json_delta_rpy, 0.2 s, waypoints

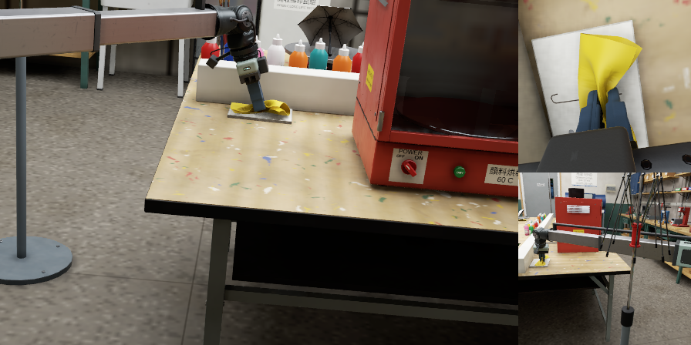R -8 1216 771, 23 26 -94, 68 -73 -3, 9. Camera 1351 -197 1285, -65 69 -33, 70 71 9

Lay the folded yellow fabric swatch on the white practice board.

{"arm": {"position": {"x": 0.9, "y": -0.1, "z": -8.0}, "rotation": {"roll": 0.1, "pitch": -0.1, "yaw": 0.0}, "grip": 0.07}}
